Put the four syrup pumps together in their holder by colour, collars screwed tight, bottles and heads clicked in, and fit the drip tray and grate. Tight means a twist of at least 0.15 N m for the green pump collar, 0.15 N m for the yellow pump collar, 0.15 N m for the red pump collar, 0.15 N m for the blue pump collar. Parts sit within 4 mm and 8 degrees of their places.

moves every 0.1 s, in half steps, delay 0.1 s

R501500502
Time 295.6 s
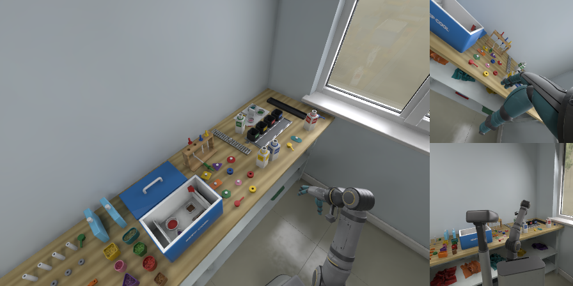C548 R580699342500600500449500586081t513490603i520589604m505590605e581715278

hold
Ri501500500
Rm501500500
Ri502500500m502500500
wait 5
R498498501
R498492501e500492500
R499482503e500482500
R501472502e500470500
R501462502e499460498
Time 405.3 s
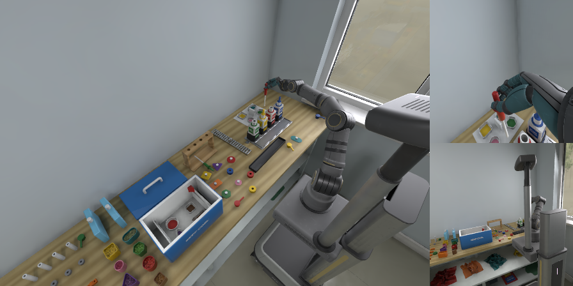C548 R569684525425559530533494594008t513528605i520548605m505549605e623658412

R551506508
hold
hold
R498500501
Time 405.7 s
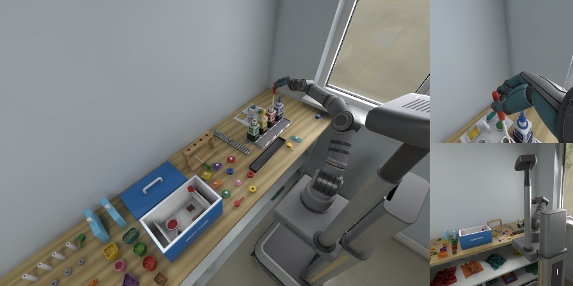C548 R581685527426559532535494593008t513528605i520548605m505549605e628660411

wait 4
R497500499
hold
hold
hold
R498500501500500504500
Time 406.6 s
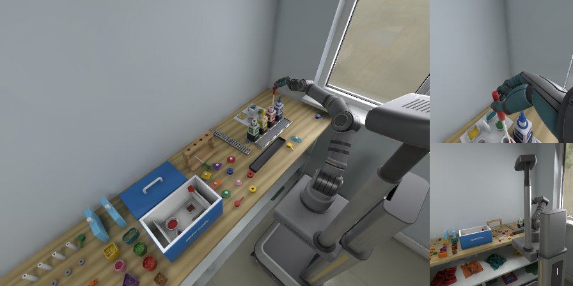C548 R581685527426559532535494593008t513528605i520548605m505549605e628660411

R500502500499500509500
R500504500
R499504498498500505500
R497508499
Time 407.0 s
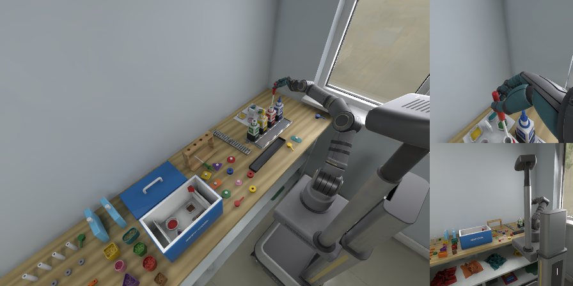C548 R581686527423556532535495593008t513528605i520548605m505549605e629661411

R498512501
R500518500
R500526500
R500544500
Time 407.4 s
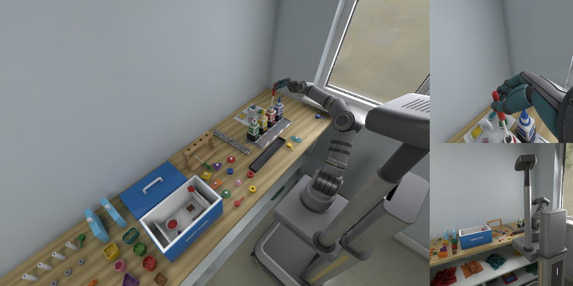C548 R580688527423556531536496593008t513528605i520548605m505549605e629661412

R498564501
R498578501
R500586500
R500576500
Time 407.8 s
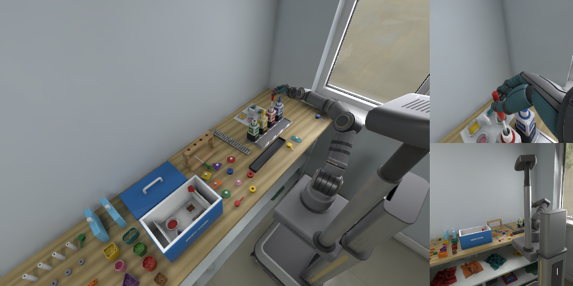C548 R580699527423556531536496593008t513528605i520548605m505549605e631663413

R500564500
R498552501
R498544501
R498546501
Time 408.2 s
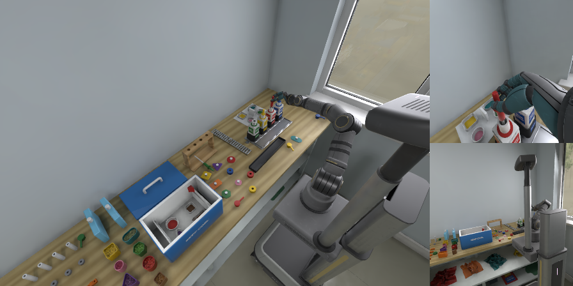C548 R580711527423556531535496593008t513528605i520548605m505549605e633667415

R500550500
R499554498
R499550498
R498534501
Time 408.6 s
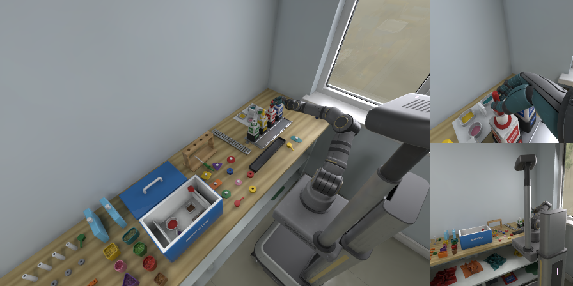C548 R580720527423556531536496593008t513528605i520548605m505549605e635671418

R498516501
hold
hold
R500502500t500504499i500498500m500499500
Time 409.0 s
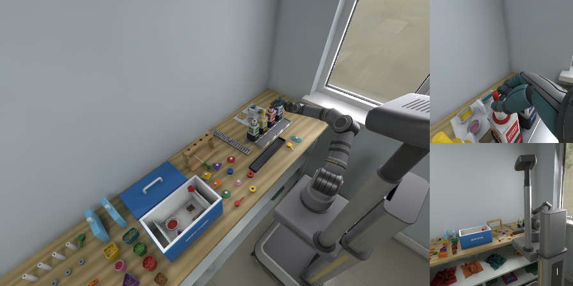C548 R580723527423556531536496593008t513529605i520549606m505549605e635673419

Rt500501500i500499500
Rt500499500i500501500m500501500
R502496499499498498500t500498500m500501500
R515474494499492496500t500498500i500502500m500502500
R528450489498486490500t500497500i500503500m500503500
R524436486495476476500t500495500i500506500m500506500
R509436486493466460500t500494500i500507500m500506500e496488495
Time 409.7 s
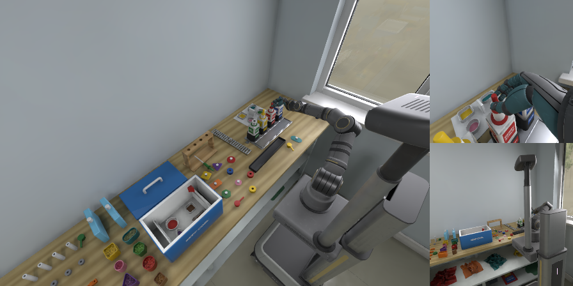C548 R583719526423558528532496595013t513526605i520551606m505551605e638673417

R482452488493462449500e469488508
R461472488492464443500e449488518
R446486483496466441500t500500499m500501500e435482520
R437494478500466440500
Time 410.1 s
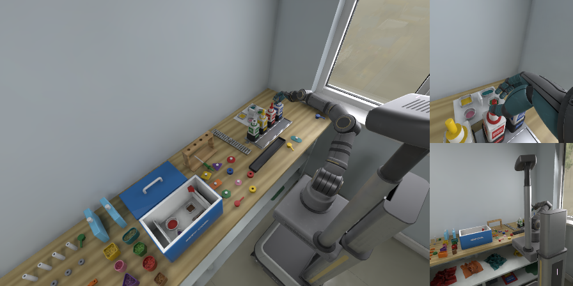C548 R582711523438578510510495599024t513521605i520558606m505557605e634670417

R436498470504464440500
R433498462507464441500
R430500450509462442500
R429502436510462444500
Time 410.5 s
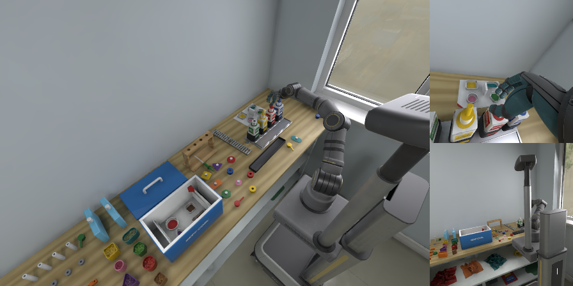C548 R572711518469595501487494599024t513521604i520558606m505557605e622666419

R426502418514458449500
R424502401516456453500e472446453
R427502389516454459500
R433504380516454464500
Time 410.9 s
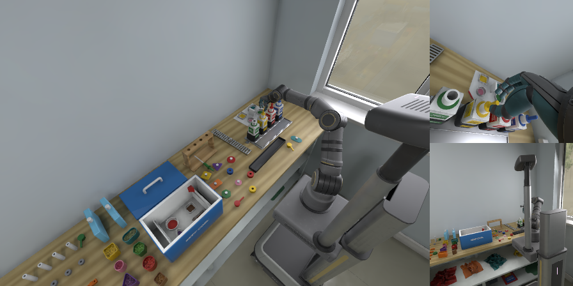C548 R560712505500600505461495592024t513521604i520558606m505557605e615658413

R439504376516456470500
R442504372516458476500
R450504371516460481500
R456504375513464484500
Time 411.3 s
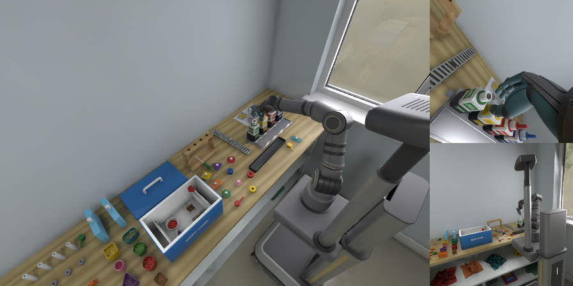C548 R549712483517597519437496577024t513521604i520558606m505557605e611648400

R466504395508470488500
R475504417505476491500
R479504433504480494500
R483506436502482495500
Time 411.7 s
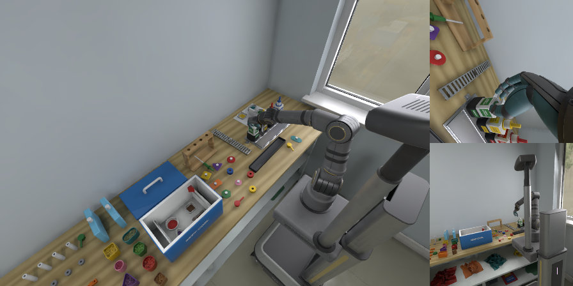C548 R542713464520594529422497563024t513521604i520558606m505557605e606641383

R478506425502480495500
R474502409503474497500
R472496393502466499500
R472496382498460501500
